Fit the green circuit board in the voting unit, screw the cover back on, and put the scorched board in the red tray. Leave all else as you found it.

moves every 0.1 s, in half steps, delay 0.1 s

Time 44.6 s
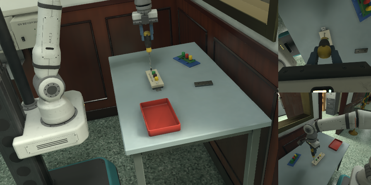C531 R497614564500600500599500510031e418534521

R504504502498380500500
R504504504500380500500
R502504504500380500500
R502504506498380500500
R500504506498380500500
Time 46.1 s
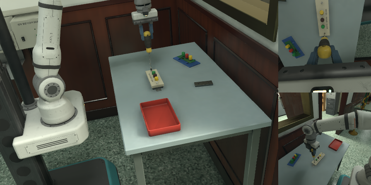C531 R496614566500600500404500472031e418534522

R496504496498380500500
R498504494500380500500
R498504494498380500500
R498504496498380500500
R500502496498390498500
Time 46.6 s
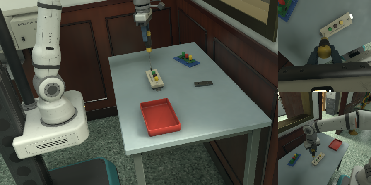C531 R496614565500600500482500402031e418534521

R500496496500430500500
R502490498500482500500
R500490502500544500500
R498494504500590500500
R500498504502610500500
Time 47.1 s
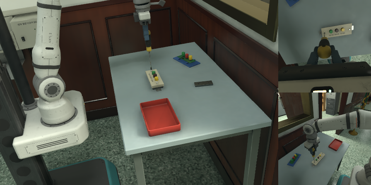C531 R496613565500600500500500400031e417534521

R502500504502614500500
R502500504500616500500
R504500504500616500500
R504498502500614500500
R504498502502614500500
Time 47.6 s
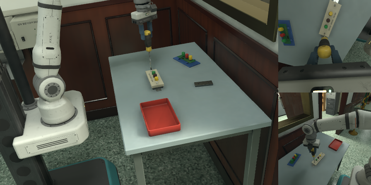C531 R496613566500600500408500461031e418534522

R504500502502616500500
R504500500500616500500
R506498498500616500500
R504498498502616500500
R502500496502614500500
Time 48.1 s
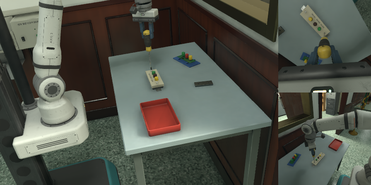C531 R498613566501600500416501555031e419534522

R502500494502614500500
R502500494500616500500
R502498496500616502500
R500498496502616500500
R498500496502616500500
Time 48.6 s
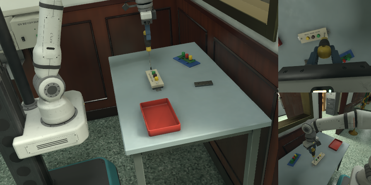C531 R498613565500600500508500600031e419534522

R496498496502614500500
R498500496500614500500
R496500496500616500500
R496500498502608500500
R496506500502568500500
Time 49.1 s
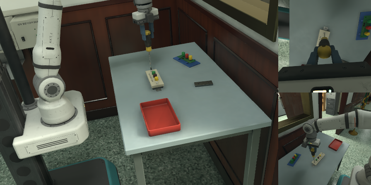C531 R497613564500600500592500540031e418534521

R498512500
R500508500500504500500
R500504500
hold
hold
R502504502500450500500
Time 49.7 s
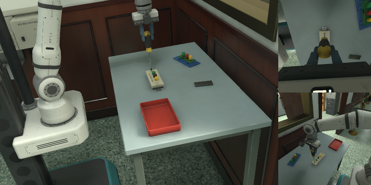C531 R497614564500600500598500521031e418534521

R504504502498402500500
R504504504498384500500
R504504504500384500500
R502504504500384500500
R502504504500382500500
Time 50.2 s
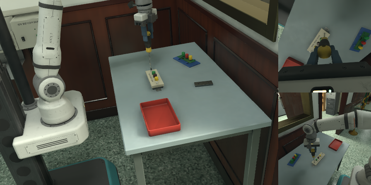C531 R498614565500600500556500583031e419534522

R500504506498382500500
R500504506498382500500
R498504506500382500500
R498504504500382500500
R496504504500382500500
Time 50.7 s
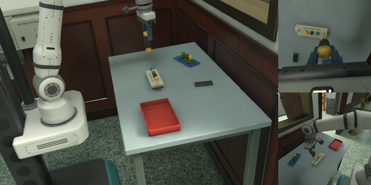C531 R498614566500600500444500583031e419534522

R496504502500382500500
R496504502500382500500
R496504502498382500500
R496504500498382500500
R496504498500382500500
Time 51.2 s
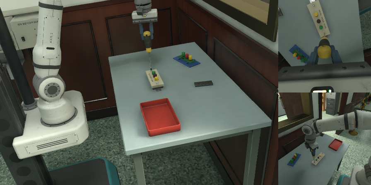C531 R497614566500600500400500500031e419534522

R496504496500382500500
R496504498500382500500
R498504496500384500500
R498504496500384500500
R498504496500382500500
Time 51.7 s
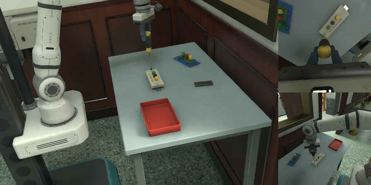C531 R496614566500600500452500412031e418534521

R500504496500390500500
R500498496500430500500
R500492498500480500500
R500492502500542500500
R500496504500590500500
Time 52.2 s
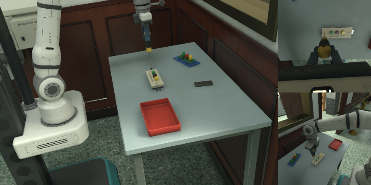C531 R496613565500600500522500402031e417534521

R502500504502610500500
R502498504502614500500
R502498504500616500500
R502500504500616500500
R504500504502616500500
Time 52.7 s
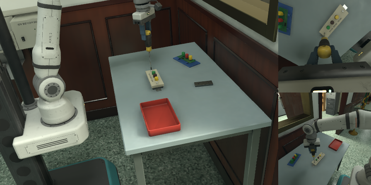C531 R496613566500600500432500426031e418534521

R504498502502616500500
R506498500500614500500
R504500498500614500500
R504500498502616500500
R504500498502616500500
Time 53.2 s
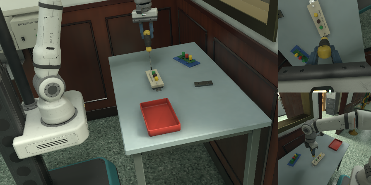C531 R497613566501600500403501525031e418534522

R504498498502616502500
R502498496502616502500
R502500494500616500500
R500500494500614500500
R500500496500614500500
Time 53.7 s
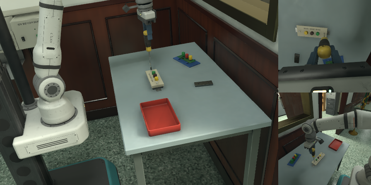C531 R498613565500600500477500597031e419534522

R498498496502616500500
R498498496502616500500
R496498496502616500500
R496500496500616500500
R496500498500606500500
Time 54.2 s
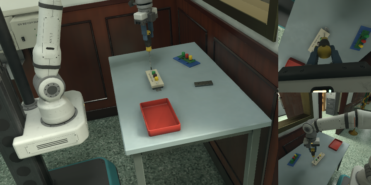C531 R498613564500600500581500558031e418534521

R498506500500566500500
R498510500500524500500
hold
R500504500
R500504500500500500500
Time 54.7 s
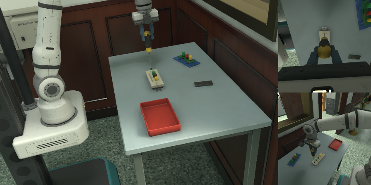C531 R497614564500600500598500521031e418534521

hold
R500504500500492500500
R502504500500452500500
R504504502500408500500
R504504504500386500500
R504504504498382500500
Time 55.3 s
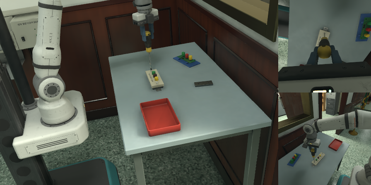C531 R498614564500600500579500561031e418534521

R502504504498382500500
R502504504500382500500
R500504504500382500500
R500504506498384500500
R498504506498382500500
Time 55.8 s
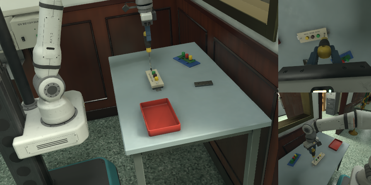C531 R498614566500600500473500596031e419534522

R498504504500382500500
R496504504500382500500
R496504504498382500500
R496504502498382500500
R496504500500382500500
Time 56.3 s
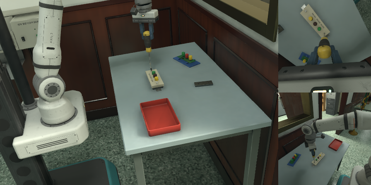C531 R497614567500600500405501532031e419534522

R496504498500382500500
R496504498500382500500
R496504498500382500500
R496504498498384500500
R496504496498384500500
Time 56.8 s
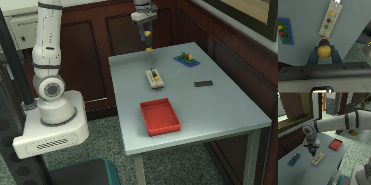C531 R496614566500600500427500432031e418534522

R498504494500382500500
R500504494500382500500
R500504496500390500500
R500498498500430500500
R500492498500480500500
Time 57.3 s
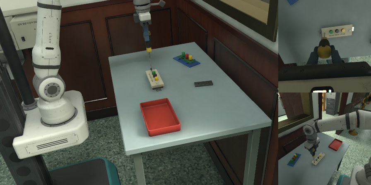C531 R496614565500600500519500402031e417534521

R500492502500542500500
R500496504502590500500
R502500504502610500500
R502498504500614500500
R502498504500616500500
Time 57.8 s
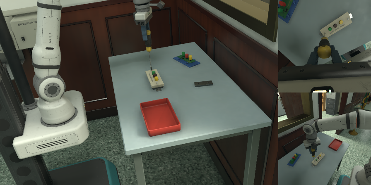C531 R496613566500600500459501409031e417534521

R502500504500616500500
R504500502502616500500
R504500502502616500500
R504498500500616500500
R504498500500614500500
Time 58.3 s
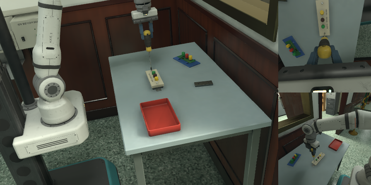C531 R497613566501600500400501493031e418534522

R504500500502614500500
R504500498502616500500
R504498496502616502500
R504498496502616502500
R502500494500616500500
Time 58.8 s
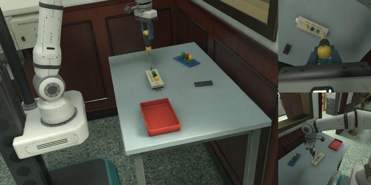C531 R498613566500600500447500585031e419534522

R500500494500614500500
R498498496502614500500
R498498496502616500500
R498500496500616500500
R498500496500616500500
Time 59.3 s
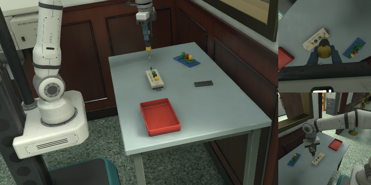C531 R498613565500600500549500587031e419534521

R496500496502616500500
R496500498502608500500
R496504498500566500500
R498510500500524500500
R500508500
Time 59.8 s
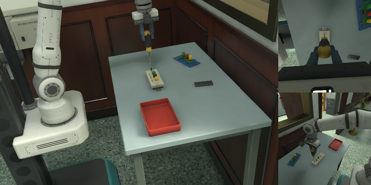C531 R497614564500600500598500522031e418534521

hold
hold
R502504502500452500500
R504504502500404500500
R504504504498384500500
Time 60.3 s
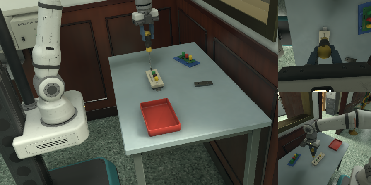C531 R498614564500600500585500552031e418534521

R504504504498382500500
R502504504500382500500
R502504504500382500500
R500504506498382500500
R500504506498382500500
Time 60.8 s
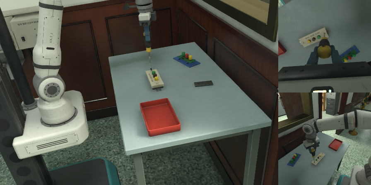C531 R498614565500600500505500600031e419534522

R498504504500382500500
R498504504500382500500
R496504504498382500500
R496504504498382500500
R496504502500382500500
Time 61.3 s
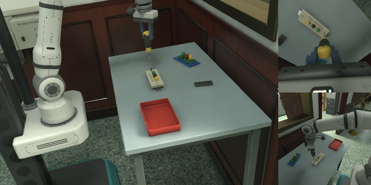C531 R497614566500600500414500552031e419534522

R496504500500382500500
R496504500500382500500
R496504498500382500500
R496504498498382500500
R496504496498384500500
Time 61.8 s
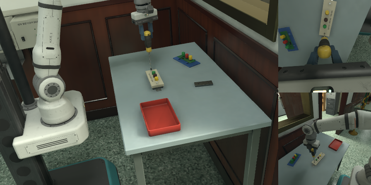C531 R496614566500600500414500449031e418534522

R498504496500384500500
R498504494500382500500
R498504496498382500500
R500504496498390500500
R500498496500430500500
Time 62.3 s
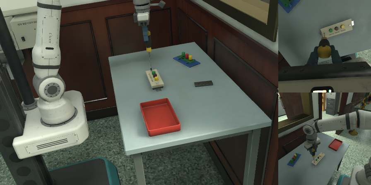C531 R496614565500600500504500400031e417534521

R500492498500480500500
R500492502500542500500
R500496504502590500500
R502500504502610500500
R502498504500614500500
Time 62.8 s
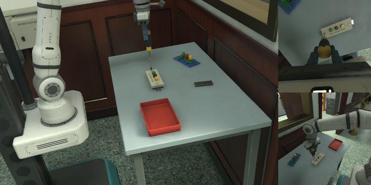C531 R496613565500600500480500402031e417534521

R502498504500616500500
R502500504500616500500
R504500502502616500500
R506500502502616500500
R504498500502616500500
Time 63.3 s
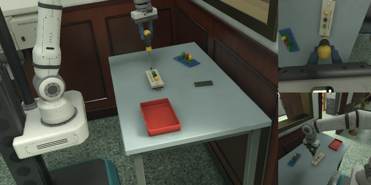C531 R497613566500600500404500472031e418534522

R504498500500614500500
R504498498500614500500
R504500498502616500500
R504500496502616500500
R502500496502616502500
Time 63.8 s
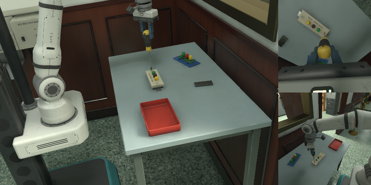C531 R498612566501600500430500571031e419534522

R502500496502616502500
R500498494500614500500
R500498494500614500500
R498498496500616500500
R498500496502616500500
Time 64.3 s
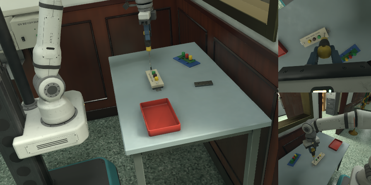C531 R498612565500600500529500596031e419534522

R496500496502616500500
R496498496502616500500
R496500498500608500500
R498506500500566500500
R498510500500524500500
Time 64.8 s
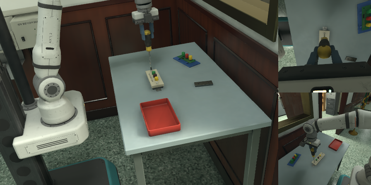C531 R497613564500600500597500525031e418534521

R500508500
hold
hold
R502504502500452500500
R504504502500404500500
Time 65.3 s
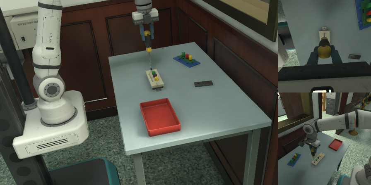C531 R497613564500600500597500525031e418534521

R504504504500384500500
R504504504500382500500
R502504504500382500500
R502504506500382500500
R500504506498382500500
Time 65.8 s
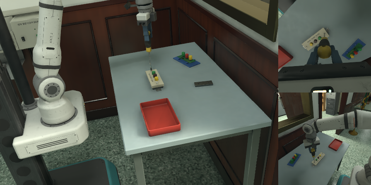C531 R498613565500600500526500596031e419534522

R498504506498382500500
R498504504500382500500
R498504504500382500500
R496504504498382500500
R496504502498382500500
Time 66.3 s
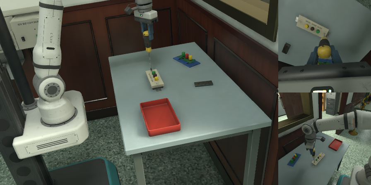C531 R498613566500600500427500569031e419534522

R496504500500382500500
R496504500500382500500
R496504500498382500500
R496504500498382500500
R496504498500382500500
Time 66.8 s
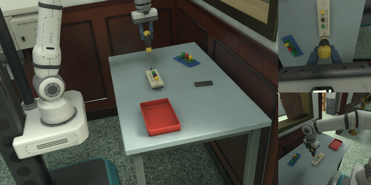C531 R496613566500600500405500468031e418534522

R496504496500382500500
R498504496500384500500
R498504496500384500500
R498504494500382500500
R500504496500390500500
